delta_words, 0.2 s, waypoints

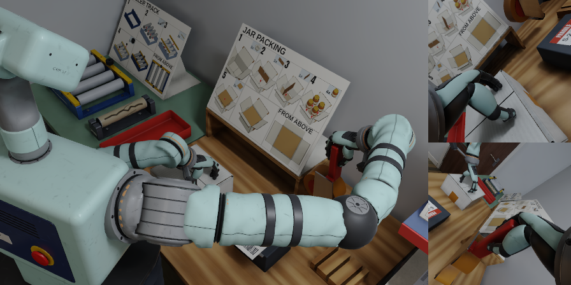R 307 799 810, -2 99 16, -63 -14 76, 17, tips 15 23 105, 19 51 106, 4 53 105. L -26 958 878, 1 100 1, -77 1 -64, 52, tips 13 -7 104, 17 -72 105, 4 -72 105. Base. Camera 1084, 0 68 74, 100 0 0

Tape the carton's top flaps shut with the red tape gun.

R left 34 up 26 near 16 tipnear 2 ccw 1 tipleft 2 close 15t501526490i497483493m500491496 L left 1 down 2 near 1 tipaway 0 open 2t500501500i500500500m500499500 B500500500
